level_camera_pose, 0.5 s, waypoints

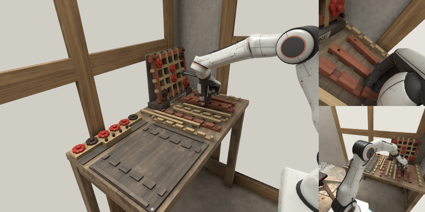R 250 480 1014, -1 100 0, 58 0 82, 20, tips 21 45 176, 33 86 177, 9 86 177, -14 58 83, -30 58 75. Base. Camera 524, -2 44 90, 100 6 0
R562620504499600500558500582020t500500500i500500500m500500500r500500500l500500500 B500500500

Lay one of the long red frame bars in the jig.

R555610487500600499539501592005t503532488i498485494m499485493r500502497l500501498
